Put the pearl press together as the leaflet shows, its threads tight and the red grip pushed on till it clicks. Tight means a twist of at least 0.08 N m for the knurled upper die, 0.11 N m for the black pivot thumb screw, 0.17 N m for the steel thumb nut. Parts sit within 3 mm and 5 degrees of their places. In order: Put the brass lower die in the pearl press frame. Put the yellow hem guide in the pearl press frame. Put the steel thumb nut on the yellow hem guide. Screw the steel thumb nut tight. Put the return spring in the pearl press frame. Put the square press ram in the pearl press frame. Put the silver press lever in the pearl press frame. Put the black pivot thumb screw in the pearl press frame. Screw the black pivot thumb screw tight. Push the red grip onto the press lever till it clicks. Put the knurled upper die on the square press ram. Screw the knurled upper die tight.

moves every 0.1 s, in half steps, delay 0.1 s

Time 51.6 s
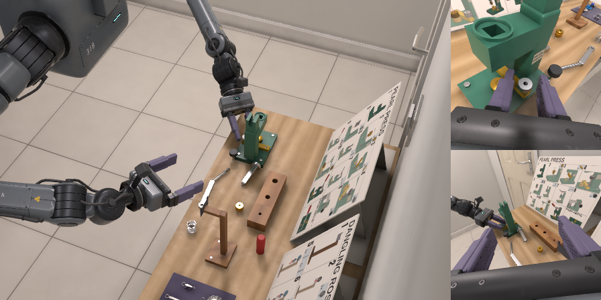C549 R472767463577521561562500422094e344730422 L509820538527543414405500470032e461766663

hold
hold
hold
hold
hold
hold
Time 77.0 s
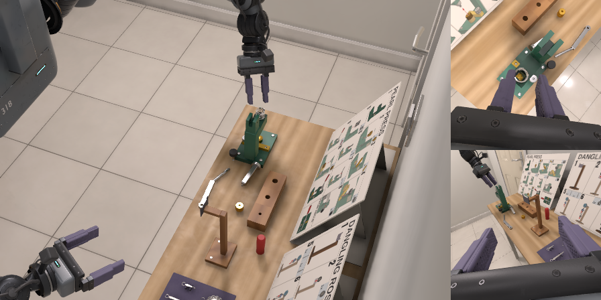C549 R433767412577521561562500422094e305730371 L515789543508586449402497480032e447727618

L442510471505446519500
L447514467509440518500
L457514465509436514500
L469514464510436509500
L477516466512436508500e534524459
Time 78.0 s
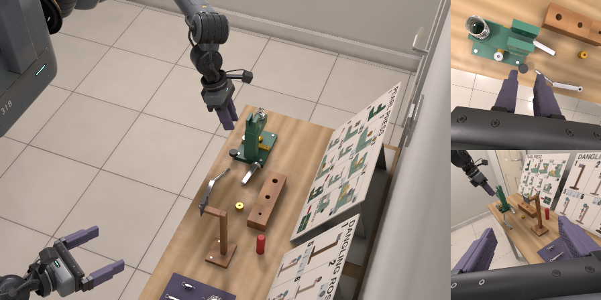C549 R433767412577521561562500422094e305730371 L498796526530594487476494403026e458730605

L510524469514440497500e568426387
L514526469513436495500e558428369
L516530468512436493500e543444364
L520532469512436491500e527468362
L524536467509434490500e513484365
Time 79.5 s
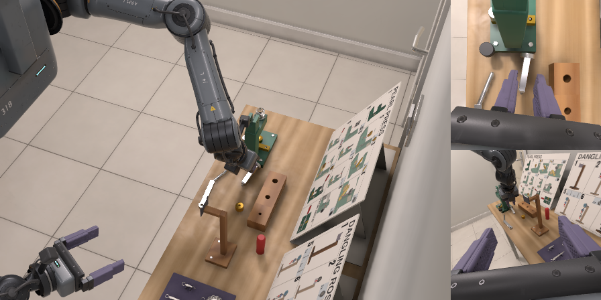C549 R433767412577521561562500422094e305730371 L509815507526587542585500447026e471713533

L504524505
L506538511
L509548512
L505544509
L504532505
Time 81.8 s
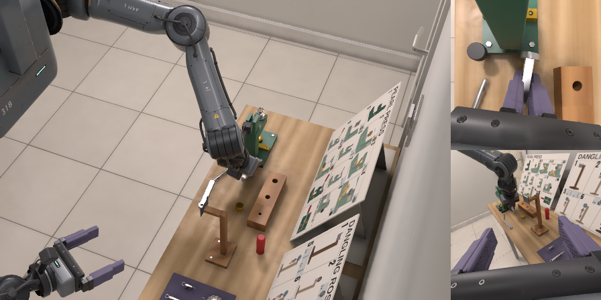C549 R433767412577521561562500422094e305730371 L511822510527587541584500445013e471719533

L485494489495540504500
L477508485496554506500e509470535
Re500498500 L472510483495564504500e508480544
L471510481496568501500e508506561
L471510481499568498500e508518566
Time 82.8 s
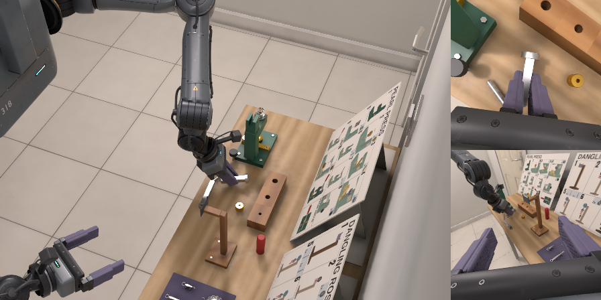C549 R433767412577521561562500422094e305729371 L499825502549587501500500400013e475715557

L499520498499504498500
L500514500
hold
hold
L500500500500500500514
L500500500500500500507
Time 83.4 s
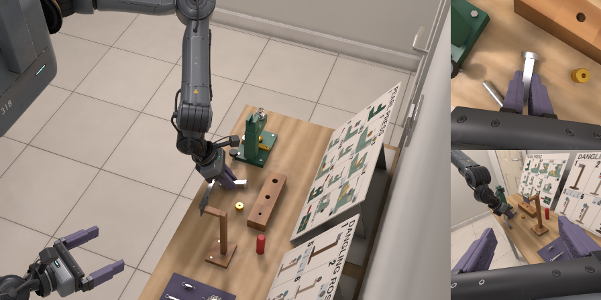C549 R433767412577521561562500422094e305729371 L499829501550586498497500400013e474719559

hold
hold
hold
hold
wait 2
L494488500
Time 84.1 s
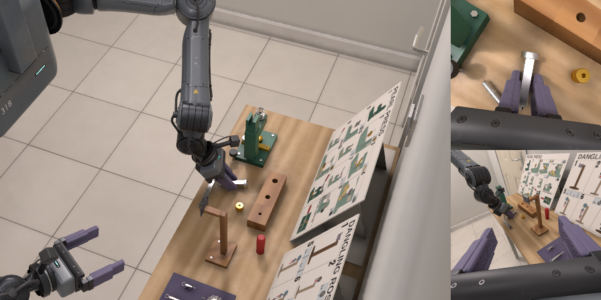C549 R433767412577521561562500422094e305729371 L499829501550586498497500400020e474719559

L485476501
L481464501
L479460501501500504500
L494468500500500513500
L515482499500498523522
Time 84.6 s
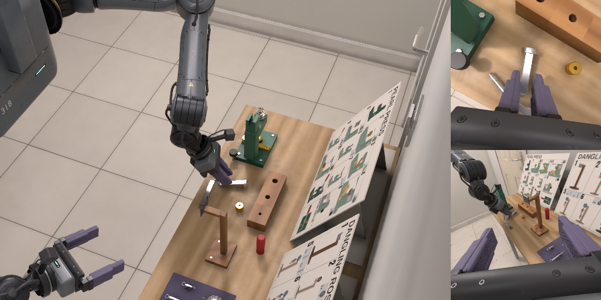C549 R433767412577521561562500422094e305729371 L495822501549587498497500400020e475716561

L536488499502500540500
L551488498503502554500
L557486498503500559500
L552484497500500558500e502490442
L537486497501500547500
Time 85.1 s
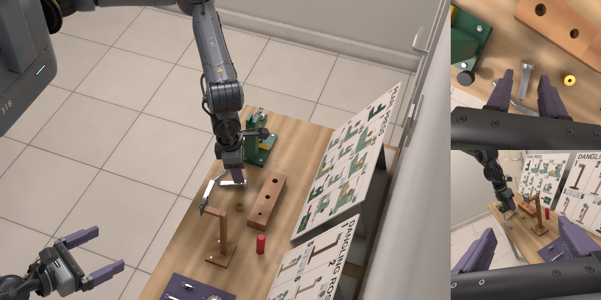C549 R433767412577521561562500421094e305729371 L505818501512599501497501400042e475712561

L526488496499500532500
L512496498500500517500
hold
hold
L501500502
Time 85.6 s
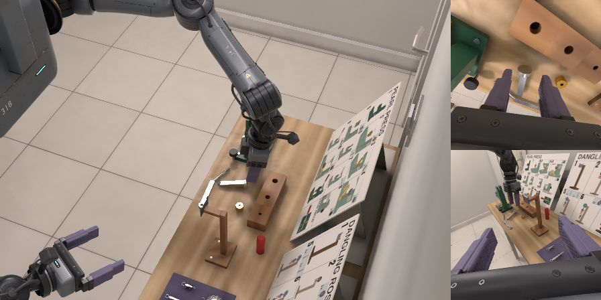C549 R433767412577521561562500422094e305729371 L511815500486599500496500400042e474713548

hold
hold
L498510501
L498524501
L496540500
L494550500
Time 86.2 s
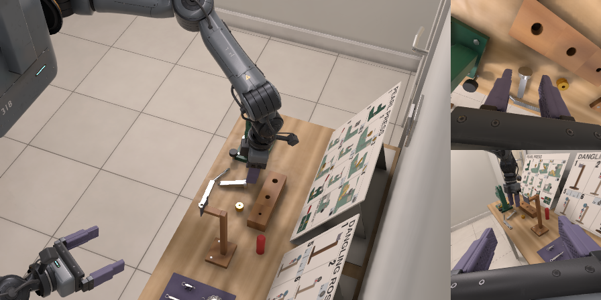C549 R433767412577521561562500422094e305729371 L511818501486599501496500400042e474714548

L496546500
L497534499
L500524500
L500518500
L500510500
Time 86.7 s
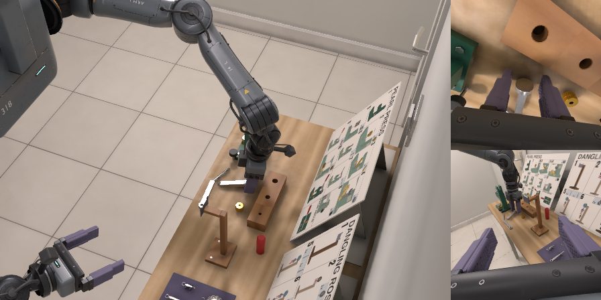C549 R433767412577521561562500422094e305729371 L510828501486599501496500400042e473721545

hold
hold
L500500500500498500460
L500500500500498500460
L500500500500500500460
hold
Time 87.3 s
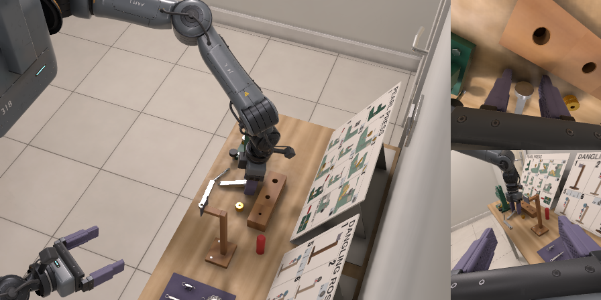C549 R433767412577521561562500422094e305729371 L510830501486599500497500400042e473722545

hold
L500500500500500500466
hold
hold
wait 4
L501492502500500489500
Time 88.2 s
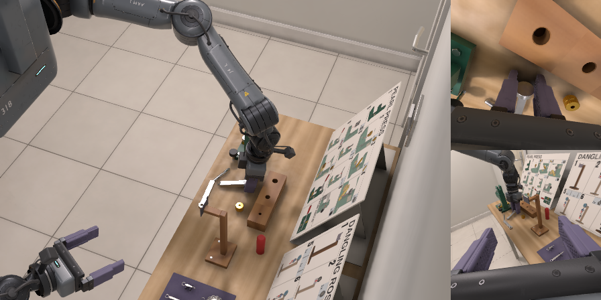C549 R433767412577521561562500422094e305729371 L510830501486599500497500400027e473722545

L503484501500500477500
L503476501498500467500
L502472499498500460500
L504468499497500458500
L502468499497500458500e502470533
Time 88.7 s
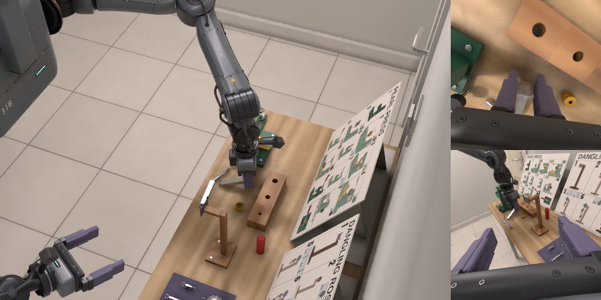C549 R433767412577521561562500422094e305729371 L510824501514599500497500400027e475716556

L502470499499500458500
L502472499499500458500
L502474499499500458500
L500474500499500458500
L500472500499500458500
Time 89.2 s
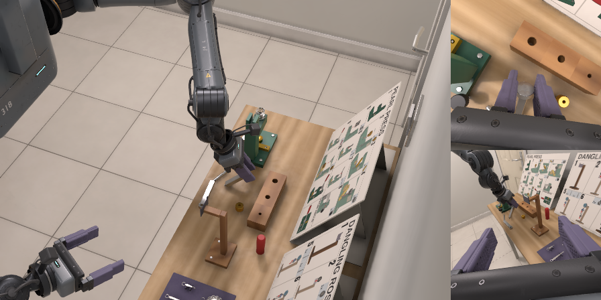C549 R433767412577521561562500422094e305730371 L511817501552585498497500400027e475711562

L502468499499502458500
L505452496499508468500e500500511
L511434494498516484500e500474540
L523420493498532505500e493446590
L531414491499550520500e477440626
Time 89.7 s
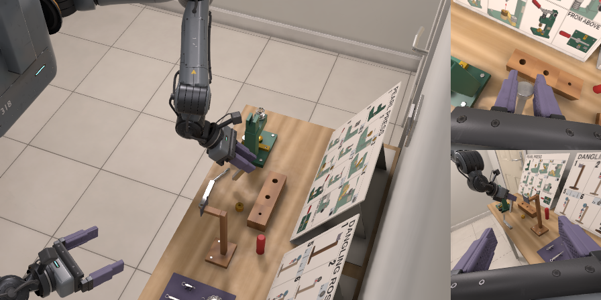C549 R433767412577521561562500422094e305729371 L512803500572569490487500401027e475709564

L537410497494562519500e461458645
L543416507492568512500e450480639
L544424520486570503500e445492621
L542432531482570498500e449500596
L534442540478570493500e452506578
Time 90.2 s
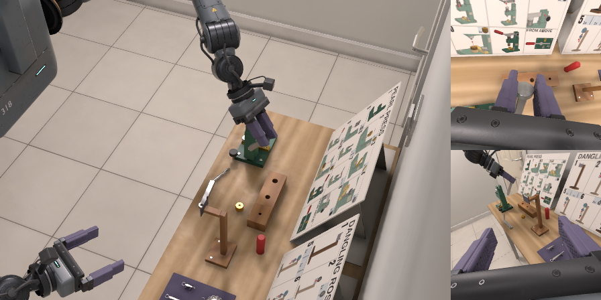C549 R433767412577521561562500422094e305729371 L523782502547573451435491425027e465700598

L526452546473568491500e465514554
Re499504503 L515462552470566490500
L506468560468564489500
L492476569466564489500
L481478574466562489500
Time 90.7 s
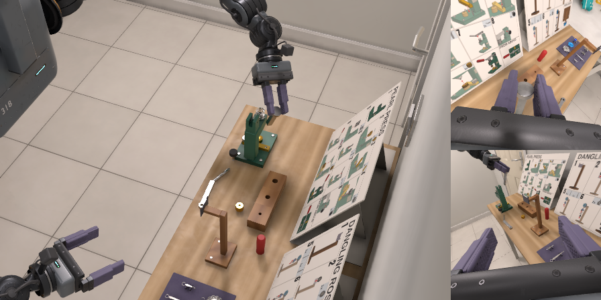C549 R433767412577521561562500421094e305730371 L527770516510553416403486480027e456704611

L468486578463560488500
L459492584464558490500
L461502572471548492500
L471510554481536494500
L482520530489520498500
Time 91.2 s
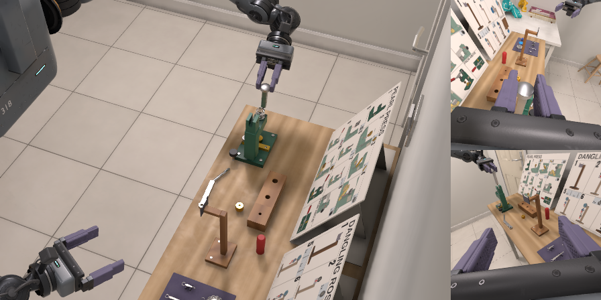C549 R433767412577521561562500422094e305730371 L519768536469527409405498532027e458712610

L492526512494510500500
L495518504
hold
hold
hold
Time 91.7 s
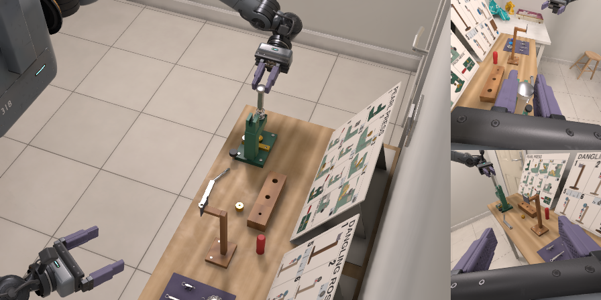C549 R433767412577521561562500422094e305730371 L517772539463524410408500538027e459717607

hold
L500506500
L502514499
L502520499
L500524500
L500526500
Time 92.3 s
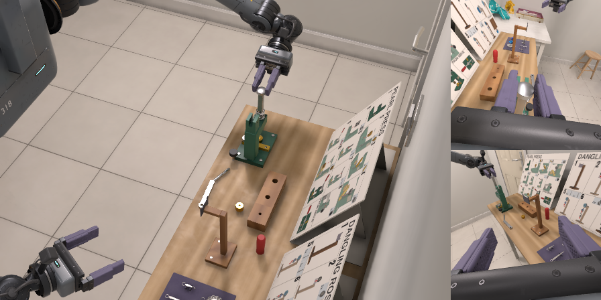C549 R433767412577521561562500422094e305730371 L517775539463524410408499538027e460719606

L500528500
L500528500
L500528500
L500528500
L500526500
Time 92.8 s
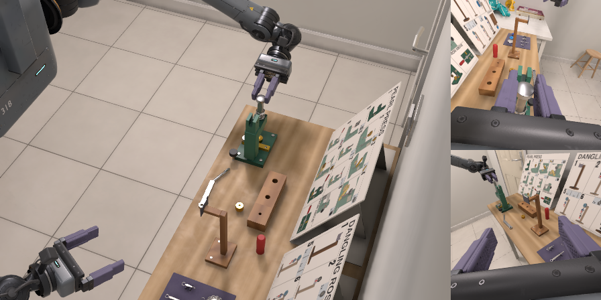C549 R433767412577521561562500422094e305730371 L517783539463524410408499538027e461724603

L500526500
L500526500
L500528500
L500526500
L500514500
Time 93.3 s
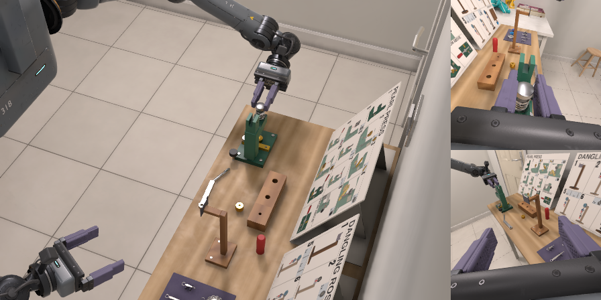C549 R433767412577521561562500422094e305730371 L517790539463524410408499538027e461729600

hold
hold
L500502500500500500515
L500502500500500500508
hold
hold
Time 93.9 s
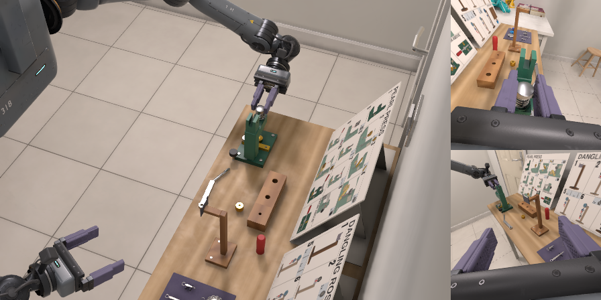C549 R433767412577521561562500422094e305730371 L517792539463524410408499538027e461731599

hold
L500500500
hold
hold
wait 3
L507492512
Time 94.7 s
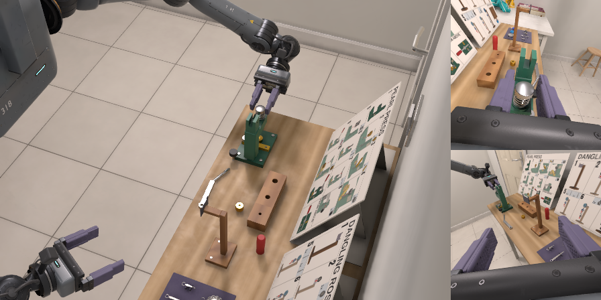C549 R433767412577521561562500422094e305730371 L517792539463524410408499538035e461731599

L512484525
L518476530504498505500
L519472521509496514500
L517474494516496526500
L512478463523494538500
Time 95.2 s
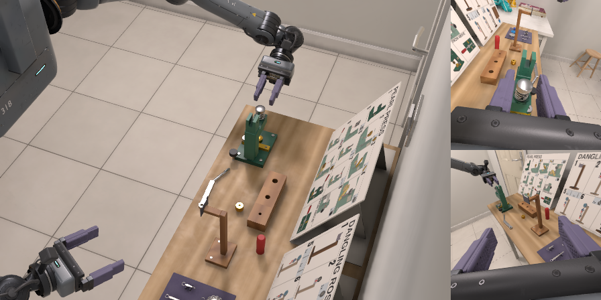C549 R433767412577521561562500422094e305730371 L520787544463525411407494537035e462729599

L509480439530490546500
L505480430535488553493
L501482429536484555500
L497486430535480553500
L491490437535474553500
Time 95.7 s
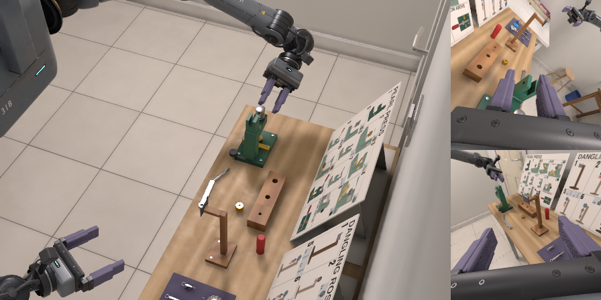C549 R433767412577521561562500422094e305730371 L522782529459532415418445519035e467720592

L487492443534472551500
L485492448535470549500
L481494449537466546500
L476498453536464544500
L469502458536464544500
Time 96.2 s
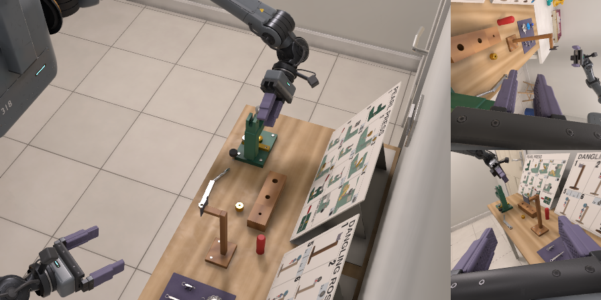C549 R433767412577521561562500422094e305730371 L519780513465542416455414476028e467715593

L467504463537462542500
L466506466536460540500
L463512471536458540500
L458518473538458537500
L455520476537456535500
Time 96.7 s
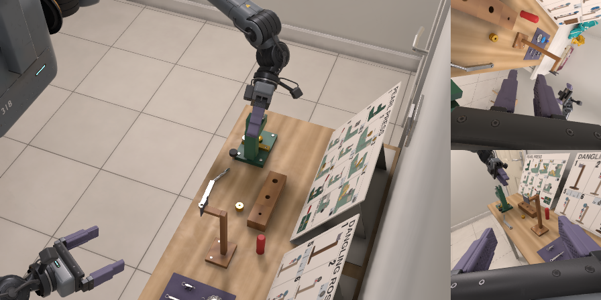C549 R433767412577521561562500422094e305730371 L509781503475558423506421439028e464716600

L454526479537454535500
L452532482537454535500
L451536484536454533500
L455540487532458528500
L459540488529462525500
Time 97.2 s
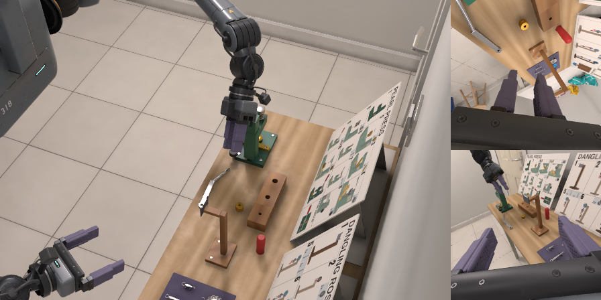C549 R433767412577521561562500422094e305730371 L496789497484577438556456430028e464718600

L465542492526464522500
L470544494522466518500
L472544494519470516500
L476546494518472514500
L481552494518470513500
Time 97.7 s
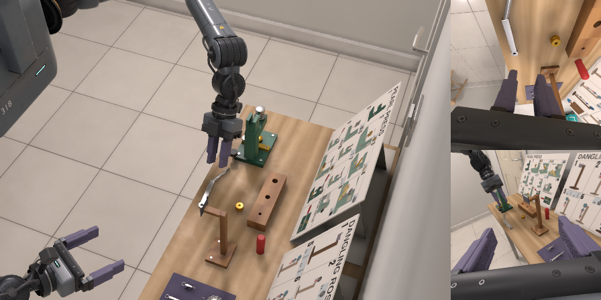C549 R433767412577521561562500422094e305730371 L487801495486586451583484447028e466722594

L483556494518470513500
L487550494514476510500
L490538495509482507500
L495520498506490504500
L500506500503496501500
